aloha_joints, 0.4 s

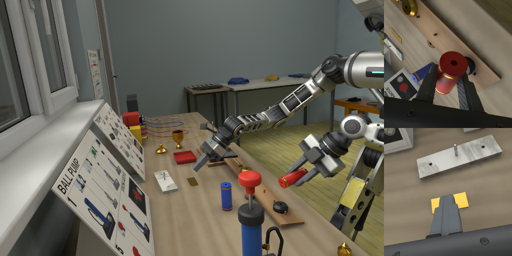R joints 33 38 -33 86 -161 59 40, 618 -332 54, 73 -14 -67, -20 -98 0, 0. L joints 53 35 -67 113 -130 61 -99, 459 6 106, 40 -53 -75, -3 81 -59, 29. Torso joints 338. Base. Camera 994 579 463, -37 -90 -25, -91 40 -8
[0.929, 0.605, -1.168, 1.970, -2.260, 1.065, -1.735, 0.26, 0.579, 0.665, -0.568, 1.497, -2.813, 1.022, 0.698, 0.00, 0.338, 0.000, 0.000, 0.000]

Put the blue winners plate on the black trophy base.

[0.881, 0.601, -1.078, 1.952, -2.229, 1.063, -1.514, 0.17, 0.581, 0.673, -0.564, 1.518, -2.807, 1.041, 0.699, 0.00, 0.338, 0.000, 0.000, 0.000]
